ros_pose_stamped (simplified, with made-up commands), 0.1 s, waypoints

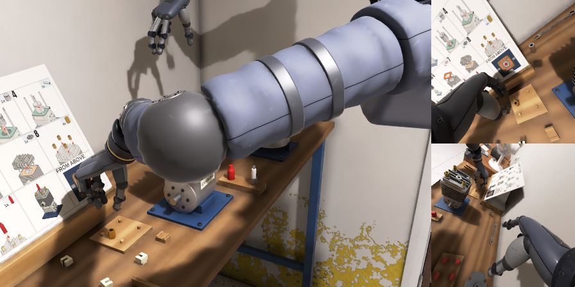R 600 -326 1092, 0 0 -100, 48 88 0, 96, tips 15 -12 123, 24 104 125, 7 106 125, -10 40 66, -21 39 59. L 583 137 893, 0 0 -100, -98 18 0, 21, tips 15 -29 124, 24 -65 126, 7 -65 126, -10 -41 66, -21 -39 60. Base. Camera 176 841 1380, 24 -88 -42, -97 -25 -1
right_pose: {position: {x: 0.6004, y: -0.3263, z: 1.0922}, orientation: {x: 0.248, y: 0.969, z: -0.002, w: 0.000}}
right_gripper: {position: 0.0960}
right_thumb: {thumb_x: 0.0153, thumb_y: -0.0121, thumb_z: 0.1227}
right_index: {index_x: 0.0236, index_y: 0.1036, index_z: 0.1251}
right_middle: {middle_x: 0.0065, middle_y: 0.1058, middle_z: 0.1253}
right_ring: {ring_x: -0.0098, ring_y: 0.0404, ring_z: 0.0659}
right_little: {little_x: -0.0210, little_y: 0.0393, little_z: 0.0594}
left_pose: {position: {x: 0.5827, y: 0.1366, z: 0.8932}, orientation: {x: -0.639, y: 0.769, z: 0.000, w: 0.000}}
left_gripper: {position: 0.0212}
left_thumb: {thumb_x: 0.0150, thumb_y: -0.0288, thumb_z: 0.1242}
left_index: {index_x: 0.0242, index_y: -0.0652, index_z: 0.1255}
left_middle: {middle_x: 0.0065, middle_y: -0.0648, middle_z: 0.1255}
left_ring: {ring_x: -0.0100, ring_y: -0.0405, ring_z: 0.0658}
left_little: {little_x: -0.0215, little_y: -0.0391, little_z: 0.0597}
base: {forward: 0.0000, left: 0.0000, turn_left: 0.000}

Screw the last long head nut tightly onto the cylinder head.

right_pose: {position: {x: 0.6002, y: -0.3265, z: 1.0921}, orientation: {x: 0.249, y: 0.968, z: -0.004, w: 0.000}}
right_thumb: {thumb_x: 0.0152, thumb_y: -0.0122, thumb_z: 0.1227}
right_index: {index_x: 0.0236, index_y: 0.1058, index_z: 0.1235}
right_middle: {middle_x: 0.0066, middle_y: 0.1060, middle_z: 0.1253}
right_ring: {ring_x: -0.0097, ring_y: 0.0402, ring_z: 0.0651}
right_little: {little_x: -0.0206, little_y: 0.0393, little_z: 0.0593}
left_pose: {position: {x: 0.5827, y: 0.1366, z: 0.8632}, orientation: {x: -0.637, y: 0.771, z: 0.001, w: 0.000}}
left_gripper: {position: 0.0214}
left_thumb: {thumb_x: 0.0142, thumb_y: -0.0283, thumb_z: 0.1242}
left_index: {index_x: 0.0242, index_y: -0.0656, index_z: 0.1255}
left_middle: {middle_x: 0.0058, middle_y: -0.0656, middle_z: 0.1246}
left_ring: {ring_x: -0.0101, ring_y: -0.0407, ring_z: 0.0656}
left_little: {little_x: -0.0210, little_y: -0.0394, little_z: 0.0588}
base: {forward: 0.0006, left: 0.0000, turn_left: 0.000}
